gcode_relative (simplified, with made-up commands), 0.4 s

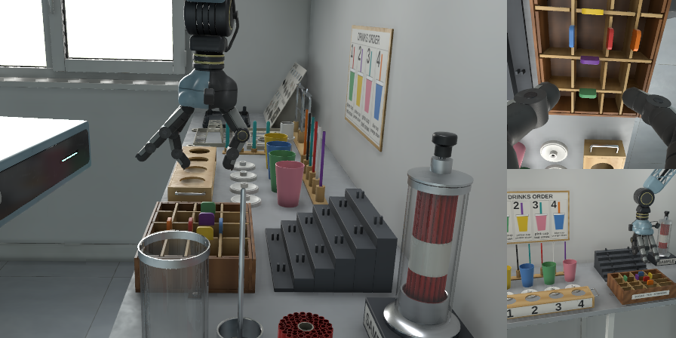R 337 406 1046, -2 0 -100, -99 -15 2, 63, tips 0 -44 176, 30 123 159, 0 42 178, -30 120 161. Camera 531 -607 1323, -9 96 -28, 99 11 3

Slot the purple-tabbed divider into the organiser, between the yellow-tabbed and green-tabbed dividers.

G91 G1 X0.1 Y-0.2 Z14.8 A0.0 B0.0 C0.0 S63.8
M100 (ring) 0.0 -1.1 1.1
